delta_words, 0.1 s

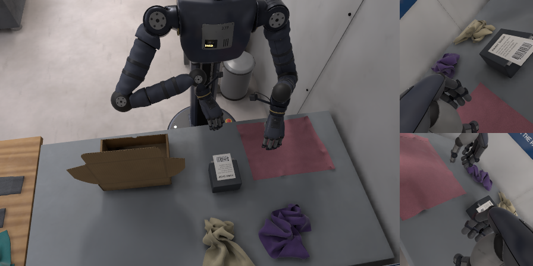R 93 1082 674, 3 100 -7, 58 -7 -81, 35, tips 15 22 124, 21 72 125, 4 72 125, -12 72 121, -27 74 109. L 300 1057 568, 0 100 0, 14 0 99, 35, tips 14 -22 124, 21 -72 126, 4 -72 125, -12 -72 122, -27 -74 109. Base. Camera 1196, 2 87 49, 100 -3 0

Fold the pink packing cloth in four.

R right 15 down 4 away 3 tipaway 1 ccw 5t500499500r500500500l500500500 L down 7 near 14 cw 8 close 1t500500500i500500500m500500500r500500500l500500500
